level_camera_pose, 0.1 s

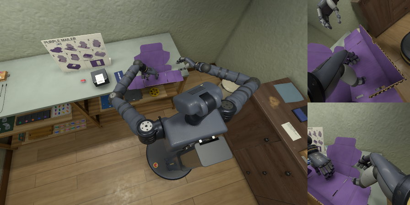R 222 881 768, -72 70 6, -29 -37 88, 41, tips 15 19 125, 21 75 125, 4 75 125, -12 75 122, -28 78 109. L 2 993 715, 0 100 0, -97 0 -24, 56, tips 15 -14 124, 21 -87 125, 4 -83 125, -13 -86 122, -27 -88 109. Base. Camera 1810, 2 90 44, 100 -2 0
R555720442428570506471463588041t500500500i500500500m500500500r500500500l500500500 L501748429500600500403500476056t500500500i500500500m500500500r500500500l500500500 B500500500

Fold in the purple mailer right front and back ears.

R559722445437577510473466590041 L500752428498600499403498476061t500505500i500501500m500499500l500501500
